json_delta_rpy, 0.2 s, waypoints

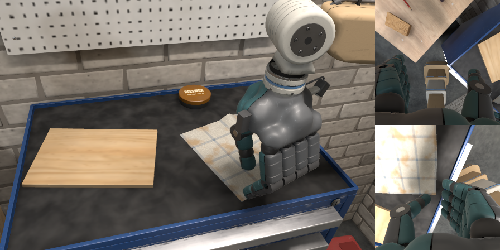R 305 -428 1043, 1 -1 -100, -89 46 -1, 28, tips 0 -32 181, 43 22 184, 14 22 184, -14 22 184, -43 22 184. L 654 -26 1133, 0 0 -100, 0 -100 0, 156, tips 0 97 180, 43 -93 183, 14 -93 183, -14 -93 183, -43 -93 183. Camera 230 3 1456, 38 -70 -61, -87 -50 4

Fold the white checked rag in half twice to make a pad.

{"right": {"position": {"x": -0.1, "y": 0.0, "z": 0.1}, "rotation": {"roll": 0.0, "pitch": 0.1, "yaw": -0.1}, "grip": 0.11, "thumb": {"thumb_x": 0.0, "thumb_y": 10.0, "thumb_z": -3.0}, "index": {"index_x": 0.0, "index_y": -6.0, "index_z": -1.0}, "middle": {"middle_x": 0.0, "middle_y": -6.0, "middle_z": -1.0}, "ring": {"ring_x": 0.0, "ring_y": -6.0, "ring_z": -1.0}, "little": {"little_x": 0.0, "little_y": -6.0, "little_z": -1.0}}, "left": {"position": {"x": -0.1, "y": 0.0, "z": 0.0}, "rotation": {"roll": -0.1, "pitch": -0.1, "yaw": 0.0}}}
